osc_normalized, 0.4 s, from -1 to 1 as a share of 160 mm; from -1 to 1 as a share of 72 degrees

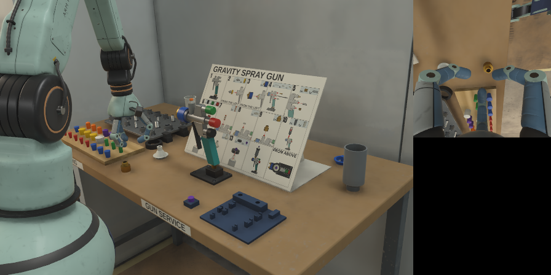R 303 253 868, 0 -1 -100, -81 59 0, 41, tips 0 -30 134, 24 14 132, -24 14 133. Base. Camera -231 -690 1268, 62 70 -35, 73 -68 -7

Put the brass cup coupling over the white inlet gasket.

[-0.099, 0.096, -0.145, 0.002, 0.000, 0.147, 0.43, 0.000, 0.012, -0.008, 0.005, -0.002, -0.001, 0.003, 0.005, 0.000, 0.000, 0.000, 0.000]
